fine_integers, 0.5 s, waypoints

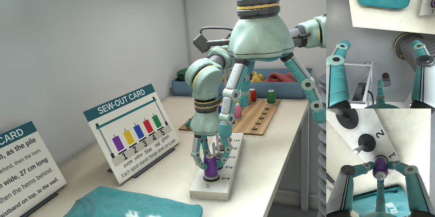R 564 -35 74, 0 0 -100, -4 100 0, 32, tips 0 -24 146, 21 12 146, -21 12 146. L 554 320 321, 0 0 -100, 0 -100 0, 142, tips 0 82 147, 71 -41 147, -71 -41 147. Camera 753 822 506, -9 -95 -29, -99 12 -11
56358,-3526,7404,-699,31399,-7,3177,0,-2401,14555,2051,1170,14603,-2091,1186,14597,55411,32004,32085,31399,16,-28,14210,0,8201,14657,7109,-4105,14653,-7108,-4106,14653

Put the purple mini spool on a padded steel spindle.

56351,-3599,8897,-655,31411,34,3471,0,-2592,14584,2224,1299,14621,-2280,1302,14609,55407,32012,32088,31408,20,-33,14210,0,8201,14657,7109,-4105,14653,-7108,-4106,14653
